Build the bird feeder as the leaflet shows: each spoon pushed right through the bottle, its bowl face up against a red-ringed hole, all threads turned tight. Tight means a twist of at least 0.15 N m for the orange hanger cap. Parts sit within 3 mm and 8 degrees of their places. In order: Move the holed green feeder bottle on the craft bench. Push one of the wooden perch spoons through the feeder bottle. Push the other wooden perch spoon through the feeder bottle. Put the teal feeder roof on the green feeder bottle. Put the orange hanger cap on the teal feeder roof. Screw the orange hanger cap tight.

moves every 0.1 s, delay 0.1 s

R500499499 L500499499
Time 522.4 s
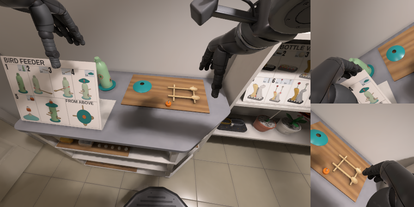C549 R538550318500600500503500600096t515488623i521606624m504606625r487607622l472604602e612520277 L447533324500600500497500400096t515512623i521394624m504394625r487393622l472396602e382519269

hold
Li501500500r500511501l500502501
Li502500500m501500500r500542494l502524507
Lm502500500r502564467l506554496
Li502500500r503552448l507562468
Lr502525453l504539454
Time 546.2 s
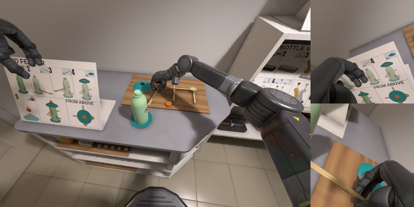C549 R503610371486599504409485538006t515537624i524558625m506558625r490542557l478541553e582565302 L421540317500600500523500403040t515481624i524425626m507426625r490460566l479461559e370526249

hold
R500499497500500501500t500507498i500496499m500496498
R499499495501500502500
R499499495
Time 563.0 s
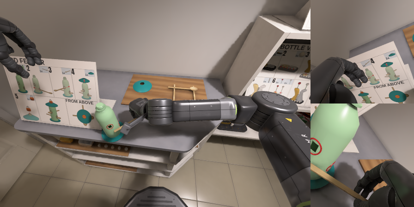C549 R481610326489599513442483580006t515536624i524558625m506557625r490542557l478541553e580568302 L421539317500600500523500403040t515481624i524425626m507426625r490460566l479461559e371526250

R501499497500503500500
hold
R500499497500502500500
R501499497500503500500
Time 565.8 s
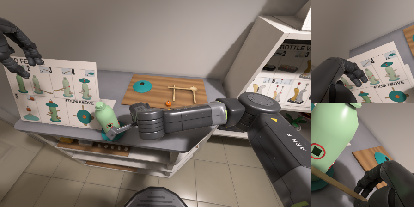C549 R481610321493599514464484592006t514536624i524557625m506558625r490542557l478541553e572570303 L421540317500600500523500403040t515481624i524425626m507426625r490460566l479461559e371526250

R501498498500502500500
R501498498500503500500
R500499497500503500500
R501499497501503500500
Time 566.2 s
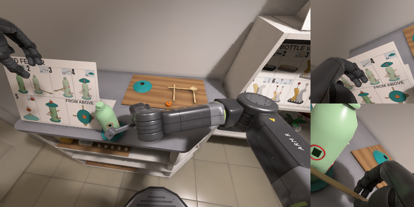C549 R481610321494599514467484593006t514536624i524557625m506558625r490542557l478541553e571571304 L422540317500600500523500403040t515481624i524425626m507426625r490460566l479461559e371526250

R501499498
R501499498500502500500t502507498i500497499m500495498
R501499498500503500500
R501499497500503500500
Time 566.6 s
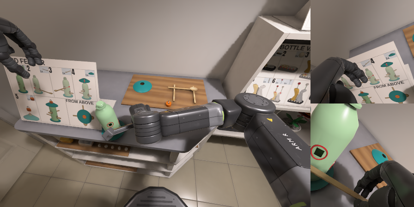C549 R481610320494599515470484594006t515536624i524557625m506558625r490542557l478541553e570571304 L422540317500600500523500403040t515481624i524425626m507426625r490460566l479461559e371526250

R501499497500502500500
R501499497500502500500
R501499498500503500500
R501499498500503500500
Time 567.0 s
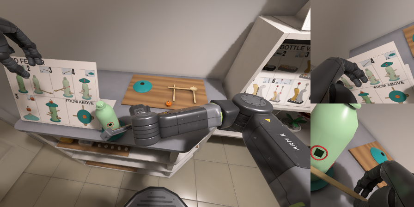C549 R482610319495599515473484595006t515536624i524557625m506558625r490542557l478541553e569571304 L422540317500600500523500403040t515481624i524425626m507426625r490460566l479461559e371526250

R501499498500503500500
R501499497
R501499497500502500500
R500499498500503500500
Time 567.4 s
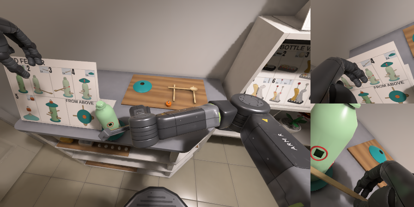C549 R482610319496599515476484596006t515536624i524557625m506558625r490542557l478541553e568572304 L422540317500600500523500403040t515481624i524425626m507426625r490460566l479461559e371526250

R500499498
hold
R501499499500501500500
hold
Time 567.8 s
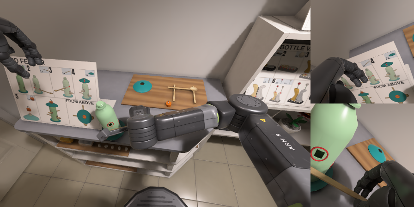C549 R482610318496599515479484596006t515536624i524557625m506558625r490542557l478541553e566572304 L422540317500600500523500403040t515481624i524425626m507426625r490460566l479461559e371526250

hold
hold
R501499498500501500500
R501498498500502500500
R501498497500502500500
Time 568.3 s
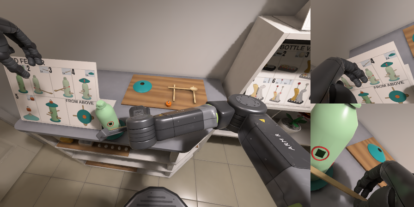C549 R482610318496599515480484597006t515536624i524557625m506558625r490542557l478541553e566572304 L422540317500600500523500403040t515481624i524425626m507426625r490460566l479461559e371526250

R501499498500502500500
R501499498500502500500e496497501
R501499498500503500500
R501499497500503500500
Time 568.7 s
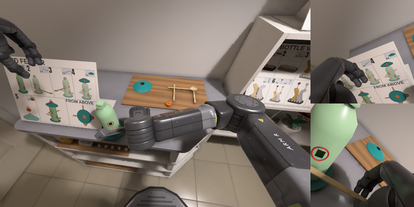C549 R482610318497599515483484597006t515536624i524557625m506558625r490542557l478541553e565572304 L422540317500600500523500403040t515481624i524425626m507426625r490460566l479461559e371526250

R501499497500502500500
R501499497500502500500
R500499498500502500500
R499499498
